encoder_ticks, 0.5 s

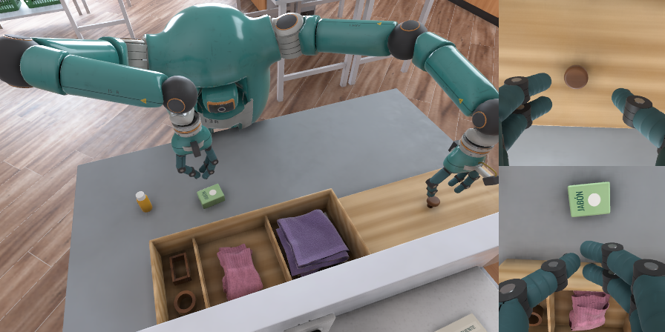R joints 140 64 -101 118 115 -74 -24, 415 -107 177, 0 1 -100, -16 99 0, 0, tips 0 -10 145, 12 7 147, -12 8 147. L joints 104 78 -84 60 -77 86 -83, 587 485 111, 0 0 -100, 4 -100 0, 53, tips 0 36 146, 12 -35 147, -12 -35 146. Torso joints 410. Base. Camera 934 -76 767, -65 12 -75, 24 97 -5
3641,2773,899,3391,3355,1207,1780,0,0,-10,145,12,7,147,-12,8,147,3236,2939,1089,2726,1174,3025,1100,53,0,36,146,12,-35,147,-12,-35,146,410,0,0,2048

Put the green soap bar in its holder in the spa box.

3611,2872,869,3443,3374,1314,2010,72,0,-45,145,12,44,147,-12,44,147,3235,2938,1089,2726,1175,3024,1099,54,0,36,146,12,-35,147,-12,-35,146,410,0,0,2048
